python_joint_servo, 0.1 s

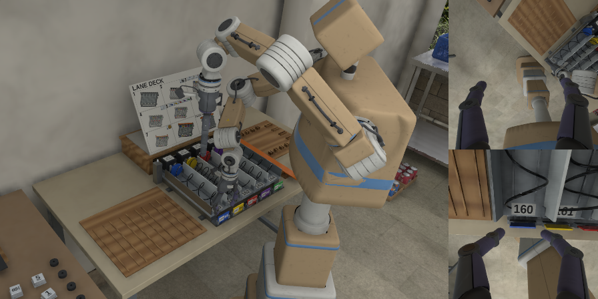R joints 66 3 -110 80 -65 -21 -59, 307 -89 67, 1 0 -100, -71 -71 -1, 63, tips 0 -40 146, 0 39 147. L joints 136 2 -116 81 -76 49 -106, 394 113 495, 0 0 -100, 0 -100 0, 126, tips 0 75 146, 0 -74 147. Torso joints 719. Base. Camera 366 1097 1105, -2 -84 -55, -100 -3 9
right.servo_j([1.152, 0.052, -1.919, 1.393, -1.133, -0.367, -1.022])
right.gripper.move(0.063)
right.move_thumb(0.000, -0.040, 0.146)
right.move_index(0.000, 0.039, 0.147)
left.servo_j([2.374, 0.043, -2.019, 1.413, -1.330, 0.850, -1.854])
left.gripper.move(0.126)
left.move_thumb(0.000, 0.075, 0.146)
left.move_index(0.000, -0.074, 0.147)
torso.move(0.719)
base.move(0.000, 0.000, 0.000)

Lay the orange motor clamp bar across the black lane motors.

right.servo_j([1.205, 0.079, -1.873, 1.498, -1.217, -0.357, -0.930])
